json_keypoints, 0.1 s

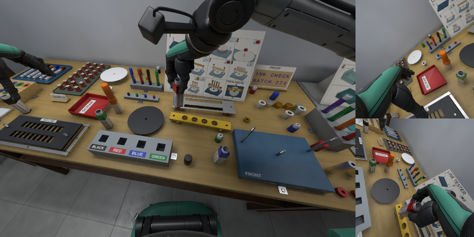R 458 -13 211, -1 0 -100, 88 47 -1, 21, tips 15 28 124, 24 65 125, 6 64 125, -10 42 56, -22 42 51. L 489 421 206, 0 0 -100, -98 19 0, 96, tips 15 12 123, 21 -106 124, 4 -106 125, -13 -107 122, -28 -104 102. Base. Camera 169 -2 423, 62 -2 -78, -3 -100 1
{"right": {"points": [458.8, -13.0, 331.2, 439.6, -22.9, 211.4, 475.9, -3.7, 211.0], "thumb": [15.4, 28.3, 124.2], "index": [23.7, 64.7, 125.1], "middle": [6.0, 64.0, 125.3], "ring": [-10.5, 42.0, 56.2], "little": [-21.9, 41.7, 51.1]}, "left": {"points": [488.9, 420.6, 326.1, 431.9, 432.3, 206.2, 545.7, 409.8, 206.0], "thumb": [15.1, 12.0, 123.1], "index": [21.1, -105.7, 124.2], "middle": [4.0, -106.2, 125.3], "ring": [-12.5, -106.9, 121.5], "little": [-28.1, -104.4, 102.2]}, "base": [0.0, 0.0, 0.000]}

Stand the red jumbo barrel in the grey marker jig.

{"right": {"points": [449.5, 37.6, 337.8, 437.0, 31.7, 217.9, 460.0, 44.7, 217.8], "thumb": [16.3, 44.2, 119.0], "index": [22.5, 57.8, 122.4], "middle": [5.7, 55.6, 122.2], "ring": [-10.7, 42.3, 55.9], "little": [-21.2, 40.9, 51.5]}, "left": {"points": [488.8, 420.9, 326.0, 431.9, 432.5, 206.0, 545.7, 409.9, 205.9]}}
